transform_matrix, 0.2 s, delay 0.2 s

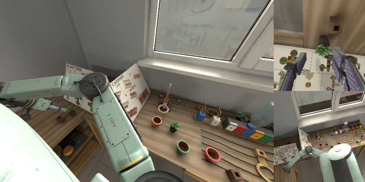R 297 637 132, 46 11 -88, -25 97 -1, 54. Base. Camera 229 45 574, 65 41 -64, 53 -85 0
matrix: -0.849 -0.254 0.463 0.297 -0.227 0.967 0.114 0.637 -0.477 -0.008 -0.879 0.132; gripper: 0.054
base: 0.000 0.000 0.000

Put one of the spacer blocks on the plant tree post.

matrix: -0.820 -0.237 0.520 0.244 -0.202 0.971 0.124 0.667 -0.535 -0.003 -0.845 0.090
